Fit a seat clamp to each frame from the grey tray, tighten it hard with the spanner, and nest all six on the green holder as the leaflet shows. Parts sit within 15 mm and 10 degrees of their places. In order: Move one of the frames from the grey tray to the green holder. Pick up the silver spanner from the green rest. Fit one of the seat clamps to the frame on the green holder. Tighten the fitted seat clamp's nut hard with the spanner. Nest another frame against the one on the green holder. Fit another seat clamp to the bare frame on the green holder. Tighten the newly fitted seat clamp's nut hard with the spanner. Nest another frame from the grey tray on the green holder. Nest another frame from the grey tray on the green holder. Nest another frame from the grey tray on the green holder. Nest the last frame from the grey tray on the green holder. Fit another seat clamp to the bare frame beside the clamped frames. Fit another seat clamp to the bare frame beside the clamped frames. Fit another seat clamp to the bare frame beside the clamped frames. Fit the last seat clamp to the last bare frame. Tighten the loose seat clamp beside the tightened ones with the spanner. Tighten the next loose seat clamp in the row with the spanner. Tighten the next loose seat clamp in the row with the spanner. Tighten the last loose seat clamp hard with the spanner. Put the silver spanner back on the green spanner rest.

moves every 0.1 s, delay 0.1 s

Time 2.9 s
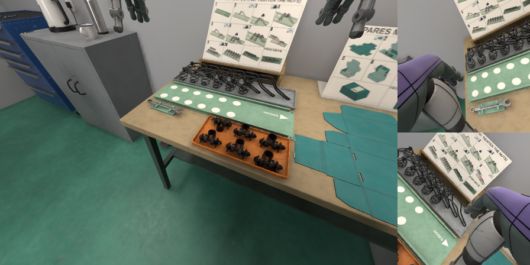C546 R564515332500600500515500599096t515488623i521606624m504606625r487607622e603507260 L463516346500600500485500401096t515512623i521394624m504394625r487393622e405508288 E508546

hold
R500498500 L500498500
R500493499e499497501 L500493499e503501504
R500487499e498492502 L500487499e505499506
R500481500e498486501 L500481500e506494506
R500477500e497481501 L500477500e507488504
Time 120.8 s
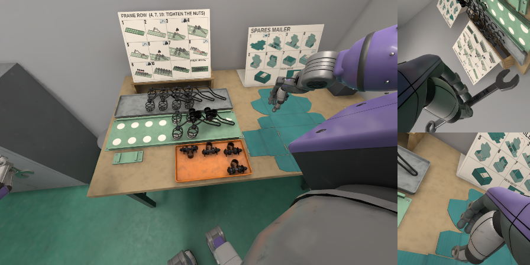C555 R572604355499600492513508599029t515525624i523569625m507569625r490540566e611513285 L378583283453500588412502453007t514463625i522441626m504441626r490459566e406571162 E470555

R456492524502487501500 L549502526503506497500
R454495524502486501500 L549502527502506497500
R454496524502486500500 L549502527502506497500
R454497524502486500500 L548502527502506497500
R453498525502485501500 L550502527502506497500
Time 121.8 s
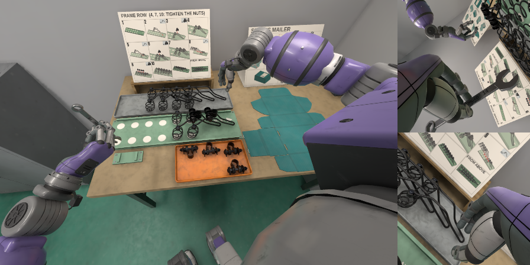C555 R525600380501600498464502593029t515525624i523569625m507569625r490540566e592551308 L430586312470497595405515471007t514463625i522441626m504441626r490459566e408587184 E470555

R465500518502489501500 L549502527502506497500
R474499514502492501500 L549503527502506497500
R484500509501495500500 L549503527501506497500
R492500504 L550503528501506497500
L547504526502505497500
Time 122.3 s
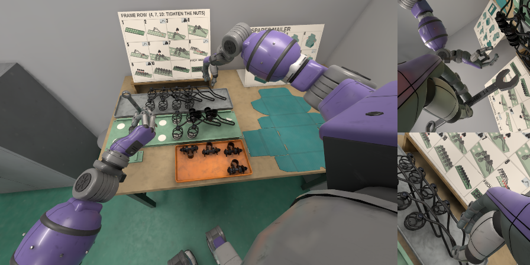C555 R510600388501600499450501587029t515525624i523569625m507569625r490540566e578557316 L456587326480494598404521481007t514463625i522441626m504441626r490459566e415596203 E470555

L546506525502505497500
L546508523502505498500
L542513521501504498500
L536517516500504498500
L524516510
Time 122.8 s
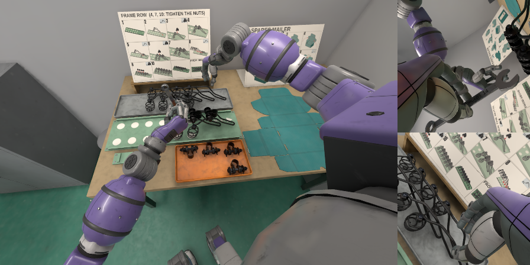C555 R510600388501600500450500587029t515525624i523569625m507569625r490540566e577557316 L478590338487492599404525489007t514463625i522441626m504441626r490459566e433603219 E470555

L515514505
L506508501500500500500
L501503500
hold
hold
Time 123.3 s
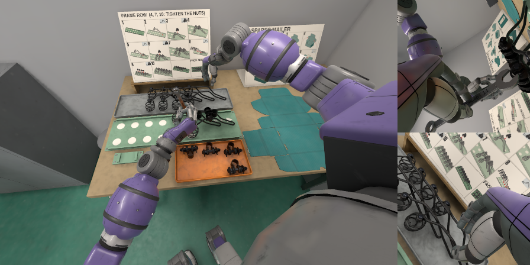C555 R510600388500600500450500587029t515525624i523569625m507569625r490540566e577557316 L485596341489492599404526491007t514463625i522441626m504441626r490459566e443605221 E470555

hold
hold
hold
R499500500
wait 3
L504504501
L508509502501500501500
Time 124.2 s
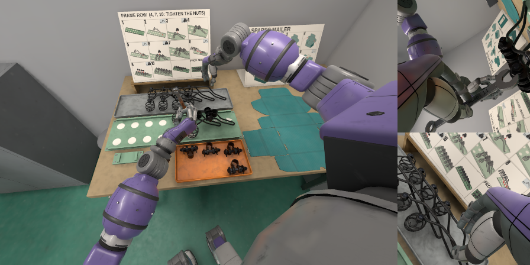C555 R510600388501600500450500587029t515525624i523569625m507569625r490540566e577557316 L485596341489492599404526491007t514463625i522441626m504441626r490459566e442605221 E470555

L508510502
L506508502500500502500
L509503502499500510500
L514498502498500519500
L520495503497500527500
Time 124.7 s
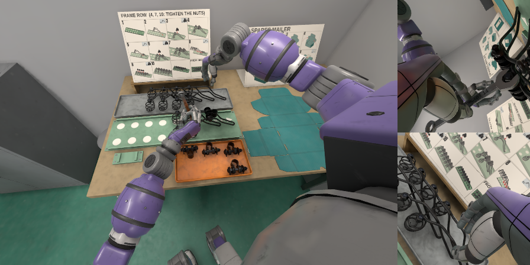C555 R510600388500600500450500587029t515525624i523569625m507569625r490540566e577557316 L489600342489491599402520491007t514463625i522441626m504441626r490459566e445605222 E470555

L521498503496500530500e442455555
L522502502495500535500e457444563
L526509502494500541500e480437569
L527514503494500544500e502436569
L522517503494500541500
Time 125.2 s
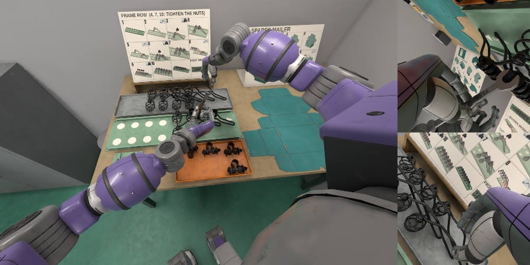C555 R510600388501600500450500587029t515525624i523569625m507569625r490540566e577557316 L501600343494492600408462491007t513463625i522441626m504440626r490459566e424583250 E470555

L515515502494500533500
L507506501
L504496500
L505490500500500498500
L504486500501500494500
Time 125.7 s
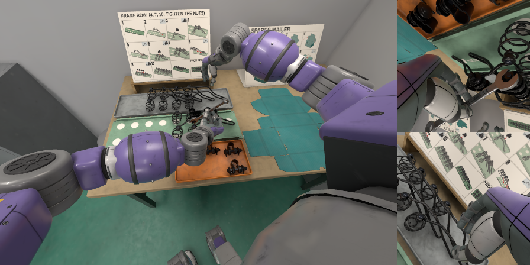C555 R510600388501600500450500587029t515525624i523569625m507569625r490540566e577557316 L508605344497496600434425495007t513463625i522441626m504440626r490459566e431566267 E470555

L496484499502500485500
L485482498503500473500
L471481496505500459500
L464484495506500453500
L462492495506501455500
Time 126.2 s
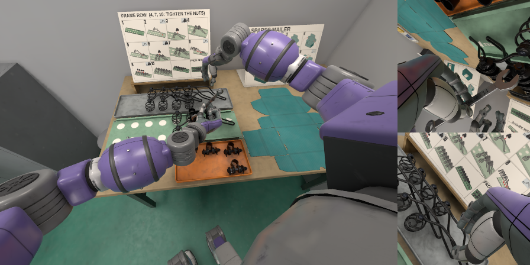C555 R510600388500600500450500587029t515525624i523569625m507569625r490540566e577557316 L504596343494494600411455492007t513463625i522441626m504440626r490459566e423576256 E470555

L466499495506501461500
L471506496505500469500
L478510496504499476500
L488511498503499484500
L499511500
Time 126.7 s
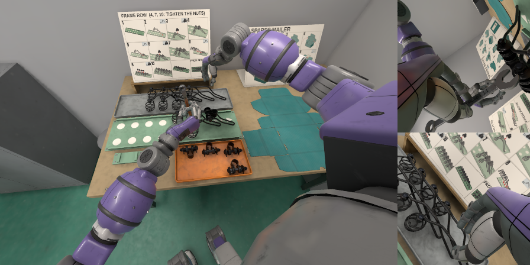C555 R510600388500600500450500587029t515525624i523569625m507569625r490540566e577557316 L487595341490492599402520492007t513463625i522441626m504440626r490459566e438603224 E470555

L505510501
L505509501
L507504502499499506500
L513500502498499516500
L519497503497500525500
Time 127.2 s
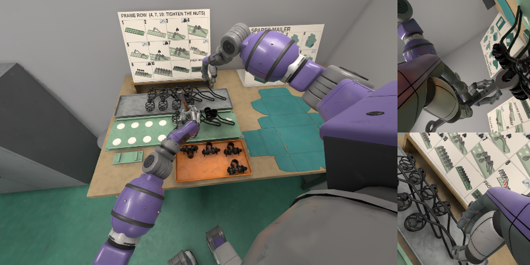C555 R510600388500600500450500587029t515525624i523569625m507569625r490540566e577557316 L489600342489491599403523491007t513463625i522441626m504440626r490459566e446605222 E470555

L522497503497500531500e440460551
L523500503496500536500e449447563
L526507502494500541500e472438570
L527513502493500544500e496436570
L523516503493500543500e514444561
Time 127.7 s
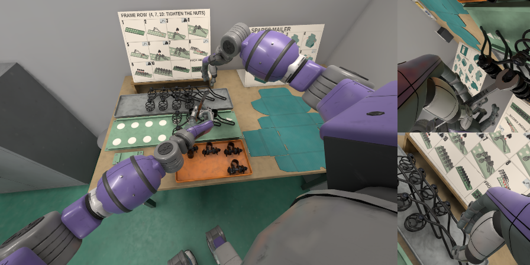C555 R510600388501600500450500587029t515525624i523569625m507569625r490540566e577557316 L501600343493492599406466491007t513463625i522441626m504440626r490459566e424585247 E470555

L517516503494500536500e523460544
L509508501496500520500e516478523
L505498500498500505500e506490509
L505491500
L504487500500500495500
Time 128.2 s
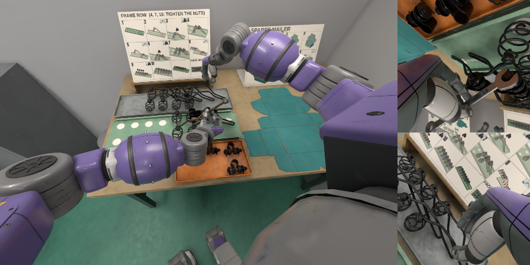C555 R510600388500600500450500587029t515525624i523569625m507569625r490540566e577557316 L508605344496496600434425495007t514463625i522441626m504440626r490459566e431568266 E470555

L498483499502500487500
L487482498503500476500
L474481497505500461500
L465483496506500452500
L461491494507501453500
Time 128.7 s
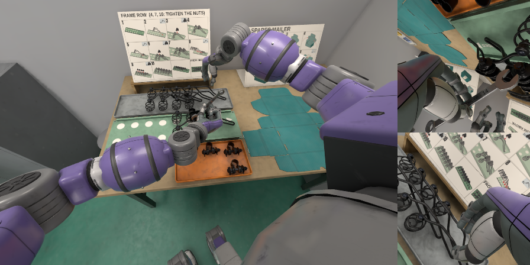C555 R510600388500600500450500587029t515525624i523569625m507569625r490540566e577557316 L504596343494494600412452492007t513463625i522441626m504440626r490459566e424576256 E470555

L463499495507501458500
L468507495505500466500
L477510496504499475500
L489510498503499485500
L499511500
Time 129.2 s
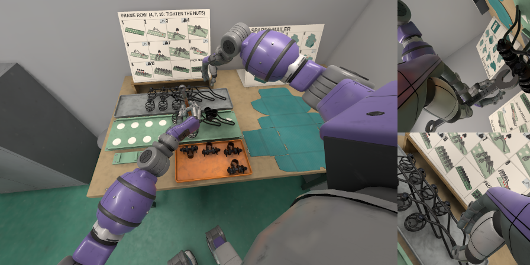C555 R510600388500600500450500587029t515525624i523569625m507569625r490540566e577557316 L487595341490491599402520492007t513463625i522441626m504440626r490459566e438603224 E470555

L504509501501499498500
L505509501
L508505502499500506500
L513500502498500516500
L519496503497500526500
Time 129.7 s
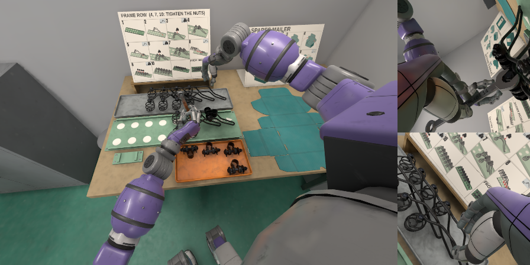C555 R510600388500600500450500587029t515525624i523569625m507569625r490540566e577557316 L488600341489491599404525492007t513463625i522441626m504440626r490459566e446605222 E470555

L523497503496500533500e443460551
L526501503495500540500e451445565
L529509503493500544500
L526514503493500545500
L521517502494500541500
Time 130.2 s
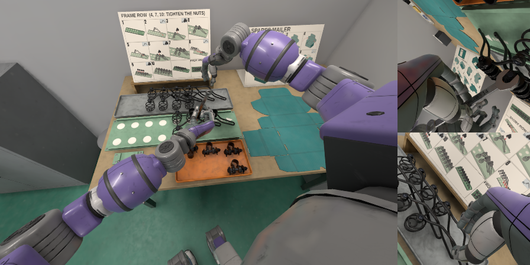C555 R510600388501600500450500587029t515525624i523569625m507569625r490540566e577557316 L502600343494492600408462491007t513463625i522441626m504440626r490459566e425585248 E470555

L515515502495500533500
L508506501
L504496501
L505489500500500498500
L504486500500500494500
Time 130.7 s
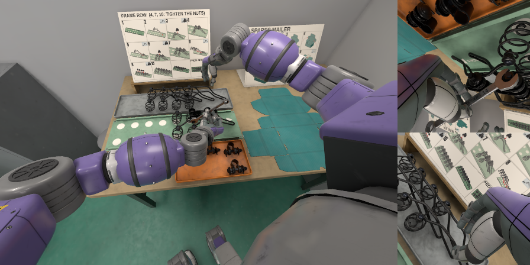C555 R510600388501600500450500587029t515525624i523569625m507569625r490540566e577557316 L508605344497496600434425495007t513463625i522441626m504440626r490459566e431570265 E470555

L496483499501500485500
L485481498503500472500
L471481496505500458500
L462484495507500451500
R500500500 L459492494507500452500
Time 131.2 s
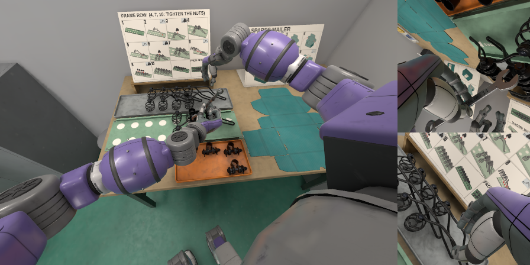C555 R510600388500600500450500587029t515525624i523569625m507569625r490540566e577557316 L504596343494495600411455493007t513463625i522441626m504440626r490459566e424578254 E470555

L462501494507500457500
L470508495505500467500
L479511496504499478500
L489506499503499488500
hold
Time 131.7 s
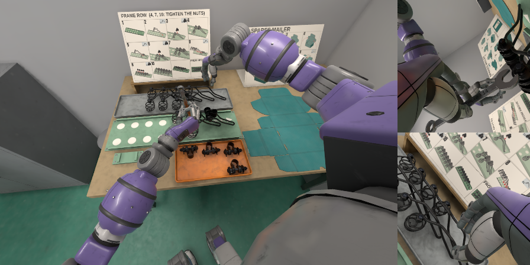C555 R510600388500600500450500587029t515525624i523569625m507569625r490540566e577557316 L488595341490492599402519492007t513463625i522441626m504440626r490459566e439603223 E470555

hold
hold
L503505500
L506509500500501501500
L507510501
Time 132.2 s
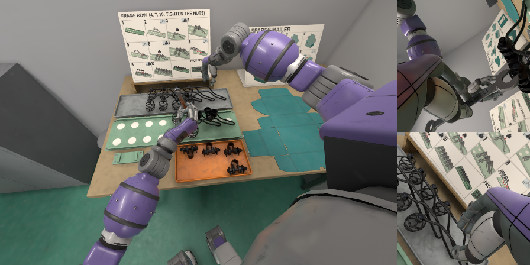C555 R510600388500600500450500587029t515525624i523569625m507569625r490540566e577557316 L486597341489491599404526491007t513463625i522441626m504440626r490459566e443605222 E470555

L506508501500501502500
L508503501499501509500
L513499502498500518500
L520496503497500529500
L526498503496500536500e447455556
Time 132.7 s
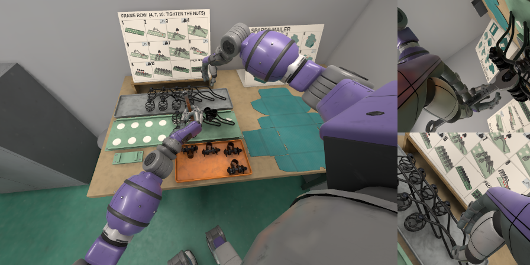C555 R510600388500600500450500587029t515525624i523569625m507569625r490540566e577557316 L490600342491491599402516493007t513463625i522441626m504440626r490459566e439603225 E470555

L526504503495500542500e462445566
L528511503494500545500
L525516502494500544500
L519517502494500539500
L511510501496500524500
